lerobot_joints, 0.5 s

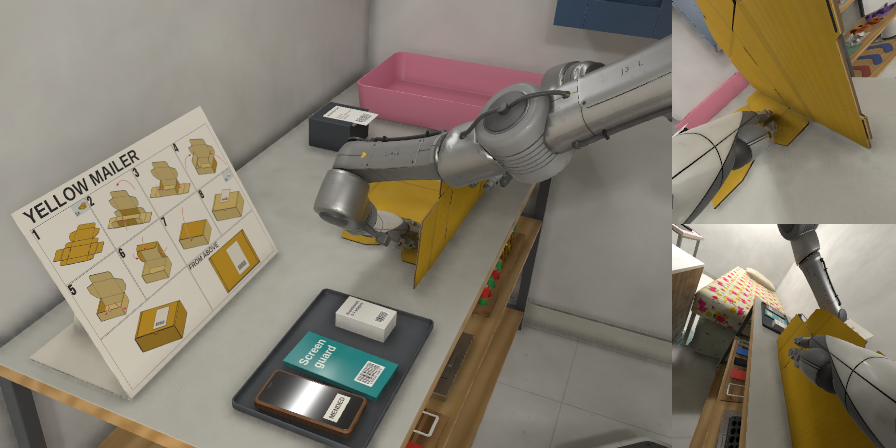R joints 4 25 -27 115 53 -63 -36, 481 -102 874, 8 21 -97, 34 91 22, 38, tips 30 105 101, 28 152 109, 5 166 110, -20 156 106. L joints 50 12 -46 28 95 -68 -102, 634 103 758, -2 -9 -100, 22 97 -9, 37, tips 31 -108 96, 29 -156 104, 4 -166 109, -19 -156 105. Torso joints 881. Base. Camera 210 1111 1512, 40 -75 -52, -88 -48 2
{"right_j1.pos": 4.5, "right_j2.pos": 25.2, "right_j3.pos": -27.0, "right_j4.pos": 114.8, "right_j5.pos": 53.1, "right_j6.pos": -63.3, "right_j7.pos": -36.5, "right_grip.pos": 37, "right_thumb_x.pos": 30.4, "right_thumb_y.pos": 104.6, "right_thumb_z.pos": 101.1, "right_index_x.pos": 28.2, "right_index_y.pos": 151.8, "right_index_z.pos": 108.7, "right_middle_x.pos": 4.7, "right_middle_y.pos": 165.7, "right_middle_z.pos": 110.1, "right_ring_x.pos": -19.7, "right_ring_y.pos": 155.6, "right_ring_z.pos": 105.7, "left_j1.pos": 50.3, "left_j2.pos": 12.4, "left_j3.pos": -45.8, "left_j4.pos": 28.3, "left_j5.pos": 95.5, "left_j6.pos": -68.3, "left_j7.pos": -102.1, "left_grip.pos": 36, "left_thumb_x.pos": 31.5, "left_thumb_y.pos": -108.1, "left_thumb_z.pos": 96.2, "left_index_x.pos": 29.3, "left_index_y.pos": -156.0, "left_index_z.pos": 103.8, "left_middle_x.pos": 4.3, "left_middle_y.pos": -166.3, "left_middle_z.pos": 109.3, "left_ring_x.pos": -18.9, "left_ring_y.pos": -156.4, "left_ring_z.pos": 105.3, "t1.pos": 880.9, "forward.pos": 0.0, "left.pos": 0.0, "turn_left.pos": 0.0}

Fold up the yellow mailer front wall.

{"right_j1.pos": -8.4, "right_j2.pos": 25.6, "right_j3.pos": -28.5, "right_j4.pos": 118.5, "right_j5.pos": 52.7, "right_j6.pos": -56.3, "right_j7.pos": -44.4, "right_grip.pos": 36, "right_thumb_x.pos": 30.2, "right_thumb_y.pos": 104.9, "right_thumb_z.pos": 101.3, "right_index_x.pos": 29.2, "right_index_y.pos": 154.8, "right_index_z.pos": 104.7, "right_middle_x.pos": 4.7, "right_middle_y.pos": 165.2, "right_middle_z.pos": 110.4, "right_ring_x.pos": -18.8, "right_ring_y.pos": 157.7, "right_ring_z.pos": 104.5, "left_j1.pos": 46.8, "left_j2.pos": 17.6, "left_j3.pos": -50.4, "left_j4.pos": 44.7, "left_j5.pos": 90.0, "left_j6.pos": -65.8, "left_j7.pos": -88.7, "left_grip.pos": 22, "left_thumb_x.pos": 30.1, "left_thumb_y.pos": -105.1, "left_thumb_z.pos": 101.1, "left_index_x.pos": 29.6, "left_index_y.pos": -157.2, "left_index_z.pos": 102.0, "left_middle_x.pos": 6.4, "left_middle_y.pos": -145.1, "left_middle_z.pos": 128.7, "left_ring_x.pos": -18.9, "left_ring_y.pos": -156.2, "left_ring_z.pos": 105.5, "t1.pos": 881.1, "forward.pos": 0.0, "left.pos": 0.1, "turn_left.pos": 0.0}
